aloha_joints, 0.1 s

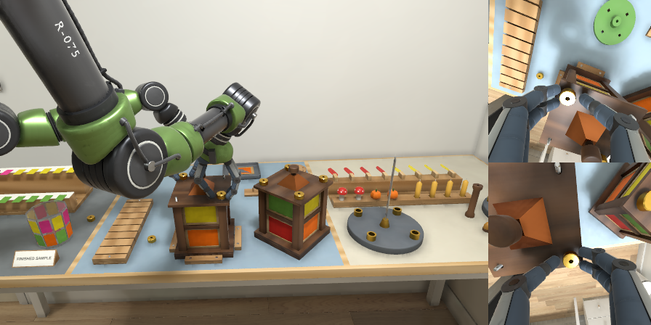R joints -11 12 84 35 -110 71, 497 -87 193, 4 -4 -100, 62 -79 6, 28, tips 0 -23 146, 12 22 147, -12 22 147. L joints -17 3 95 12 -63 160, 515 72 193, -5 3 -100, 82 -57 -6, 27, tips 0 23 145, 12 -22 146, -12 -22 146. Torso joints 844. Base. Camera -33 -633 624, 69 60 -42, 64 -77 -4
[-0.289, 0.052, 1.653, 0.216, -1.095, 2.786, 0.22, 0.000, 0.023, 0.145, 0.012, -0.022, 0.146, -0.012, -0.022, 0.146, -0.192, 0.206, 1.460, 0.604, -1.923, 1.237, 0.22, 0.000, -0.023, 0.146, 0.012, 0.022, 0.147, -0.012, 0.022, 0.147, 0.844, 0.000, 0.000, 0.000]

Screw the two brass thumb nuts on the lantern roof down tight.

[-0.294, 0.048, 1.658, 0.195, -1.086, 2.818, 0.22, 0.000, 0.022, 0.145, 0.012, -0.022, 0.146, -0.012, -0.022, 0.146, -0.194, 0.213, 1.450, 0.600, -1.936, 1.221, 0.22, 0.000, -0.023, 0.146, 0.012, 0.021, 0.146, -0.012, 0.022, 0.147, 0.844, 0.000, 0.000, 0.000]
